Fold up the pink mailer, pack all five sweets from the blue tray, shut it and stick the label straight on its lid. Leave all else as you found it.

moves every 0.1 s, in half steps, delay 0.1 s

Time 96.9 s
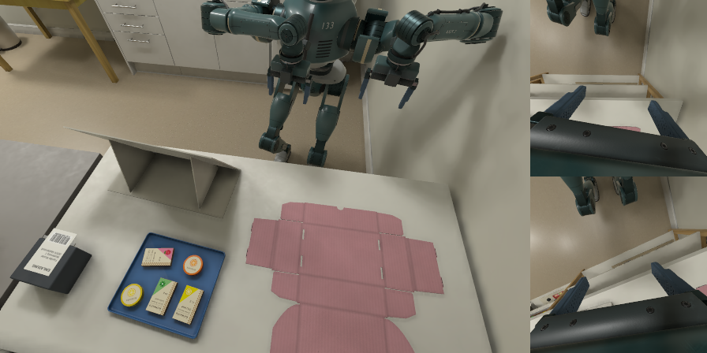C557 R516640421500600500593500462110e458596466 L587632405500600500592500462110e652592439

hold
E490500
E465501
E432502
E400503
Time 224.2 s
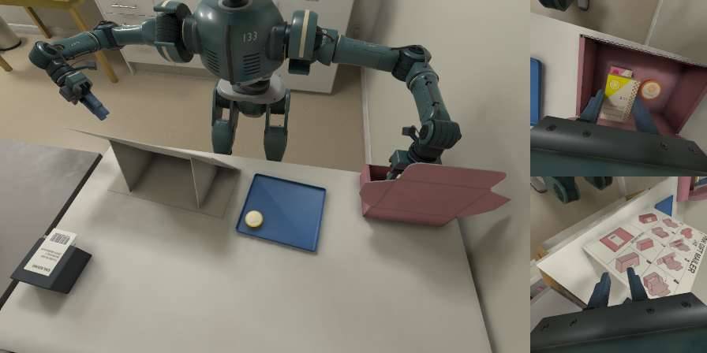C557 R367641403557571458569431476030e349624496 L595660347500600500599500484048e605609421

L500580500
L500584500
L500560500500498500513
L500530500
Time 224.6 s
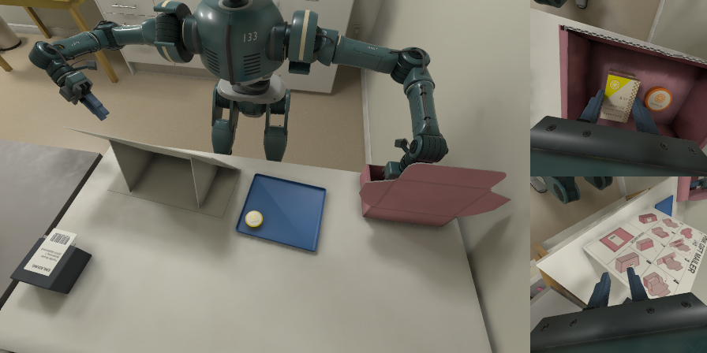C557 R367641402557571458569431476030e349624496 L595674347500600500599500484048e605611421

hold
hold
L498494499
L498470499
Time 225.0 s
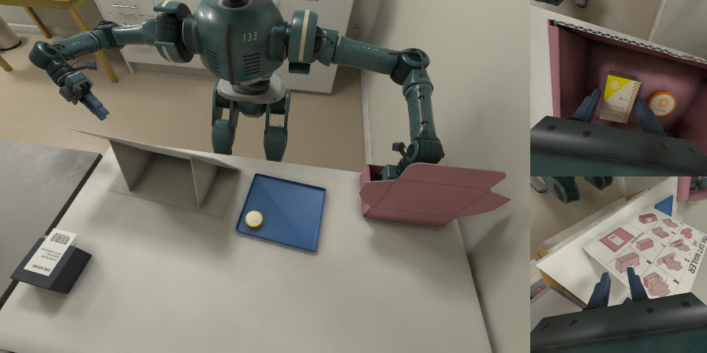C557 R367641403557571458569431476030e349624496 L595677347500600500599500485061e605611421

L496440501
L475420504
L446416509
L413442515500502500500
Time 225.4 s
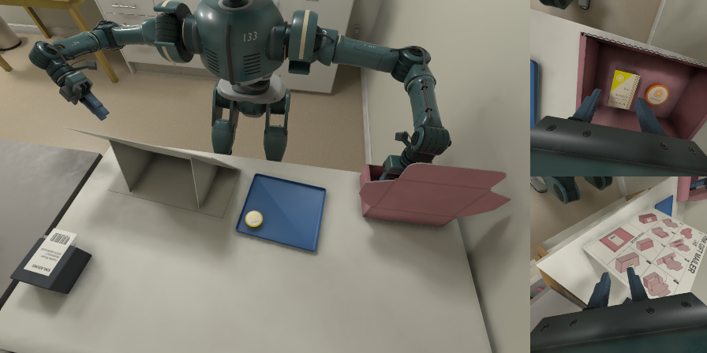C557 R367641403557571458569431476030e349624496 L592664347500600500599500485061e605610421

L386472521
L368490523e491506470
L366496523
L366500523
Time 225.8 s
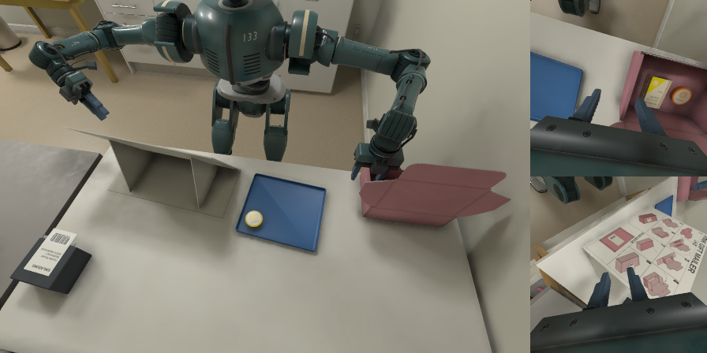C557 R367641403557571458569431476030e349624496 L568657351501600499599499485061e604610418

L366502523502500501503
L374500511502504501500
L387500490501510503500
L416500449501526503500
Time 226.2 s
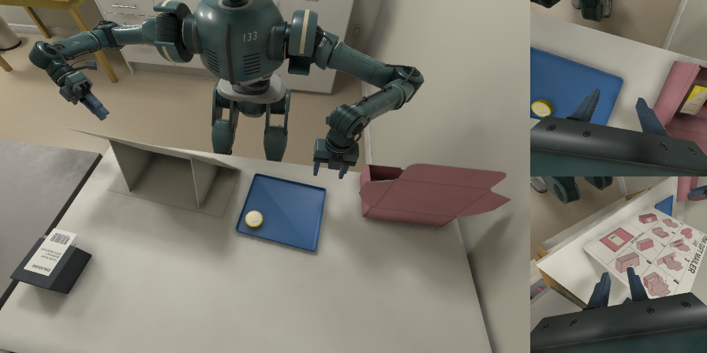C557 R367641403557571458569431476030e349624496 L541657355501600500598499483064e597616405

L442500409500540500500e429514417
L459500383500548500500e425504422
L460500381499552502500e419498427
L442500409497554501500
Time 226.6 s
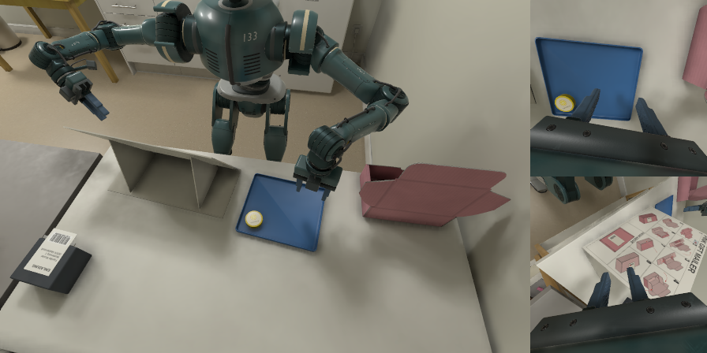C557 R367641403557571458569431476030e349624496 L529657335500600501590500456064e583619388

L417502445498554499500
L392502483498554499500
L377506507497552501500
L379520516497546501500
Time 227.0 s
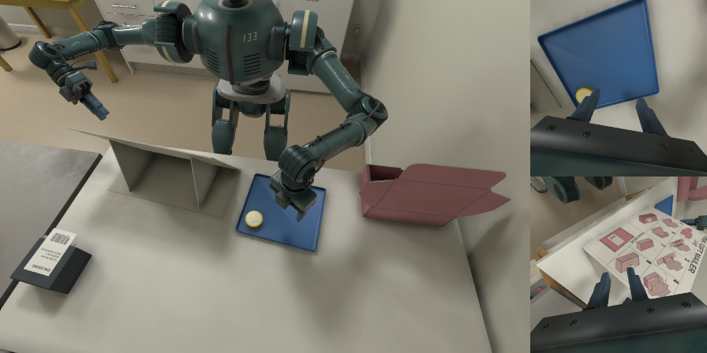C557 R367641402557571458569431476030e349624496 L510658326500600501566500425064e566619376

L393538517500534500500
L422554512500520500500
L451556507
L480538504
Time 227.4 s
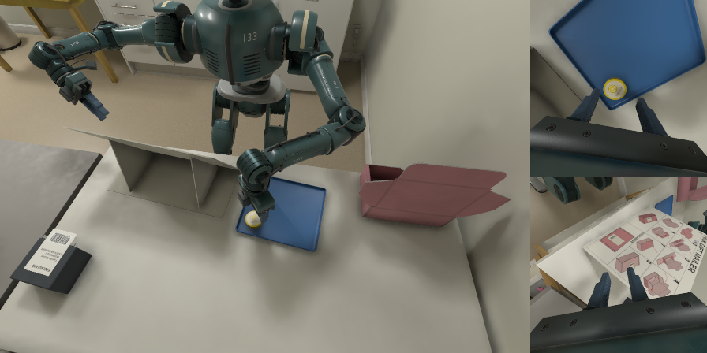C557 R367641402557571458569431476030e349624496 L490666329500600500549500413064e551623372

L493514502
hold
hold
L498532499e501506503
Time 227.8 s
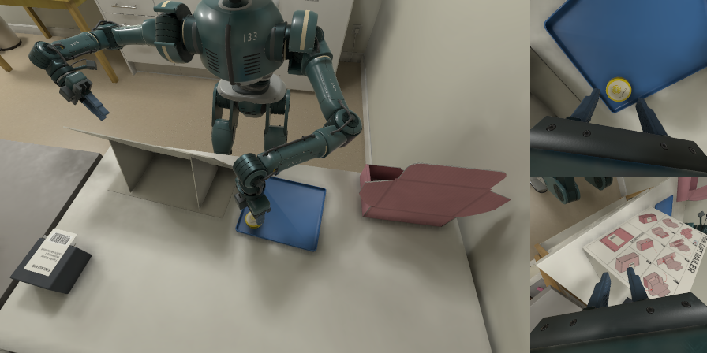C557 R367641403557571458569431476030e349624496 L488669330500600500549500413064e550625372

L496562499
L496568499
L498550499500500500460
L500526500500500500460
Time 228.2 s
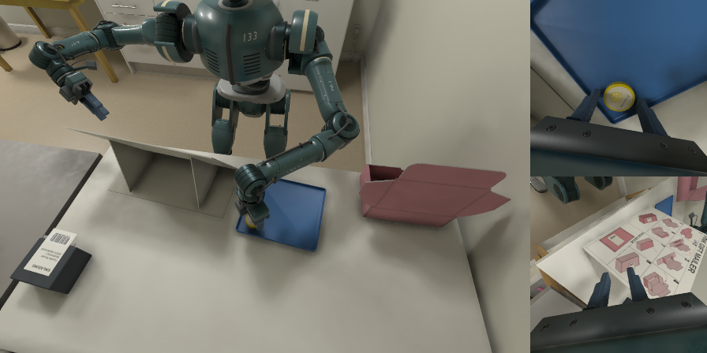C557 R367641402557571458569431476030e349624496 L488680329500600500549500413063e549628372

L500510500500500500460
L500502500500500500490
L500498500500500500490
L500478500500500500490
L503450499
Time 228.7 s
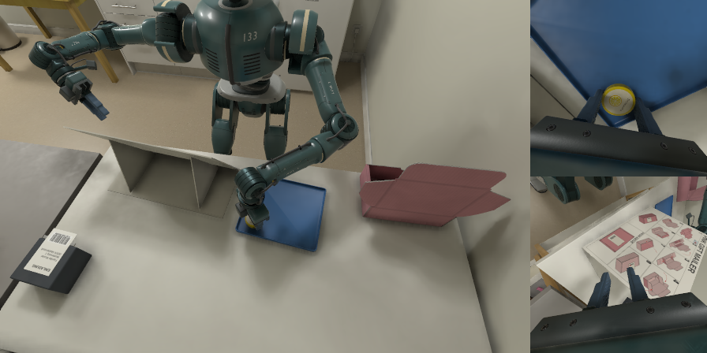C557 R367641403557571458569431476030e349624496 L488682330500600500549500413053e549630373

L511414497
L525396496500498500500
L556406491500490500500
L586436489500478500500
